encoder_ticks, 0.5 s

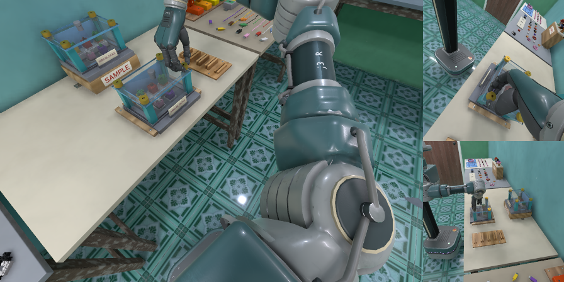R joints 109 51 -108 66 131 -100 -87, 534 -307 127, -10 -17 -98, -27 95 -14, 17, tips 15 30 124, 24 61 125, 6 63 125, -10 42 56, -22 41 51. Torso joints 526. Base. Head -41 57. Camera 106 -49 454, 41 -36 -84, -65 -76 0
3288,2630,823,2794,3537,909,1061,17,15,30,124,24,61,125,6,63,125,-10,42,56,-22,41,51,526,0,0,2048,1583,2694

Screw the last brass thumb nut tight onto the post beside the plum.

3260,2697,869,2821,3584,954,1000,2,16,44,120,23,54,123,6,56,122,-11,42,57,-21,41,51,526,0,0,2048,1583,2694
